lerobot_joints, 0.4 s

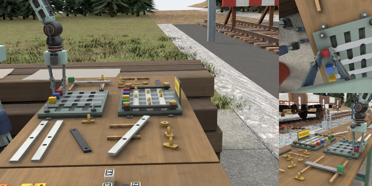R joints 18 41 5 112 -5 26 -107, 469 -111 48, 2 1 -100, 99 12 2, 29. Torso joints 439. Base. Camera 1030 -1770 439, -11 97 -24, 99 10 -2
{"j1.pos": 18.3, "j2.pos": 40.7, "j3.pos": 4.6, "j4.pos": 112.5, "j5.pos": -5.1, "j6.pos": 26.2, "j7.pos": -107.0, "grip.pos": 21, "t1.pos": 438.6, "forward.pos": 0.0, "left.pos": 0.0, "turn_left.pos": 0.0}

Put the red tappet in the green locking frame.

{"j1.pos": 18.2, "j2.pos": 40.7, "j3.pos": 4.5, "j4.pos": 112.4, "j5.pos": -5.2, "j6.pos": 26.3, "j7.pos": -106.9, "grip.pos": 30, "t1.pos": 438.7, "forward.pos": 0.0, "left.pos": 0.0, "turn_left.pos": 0.0}
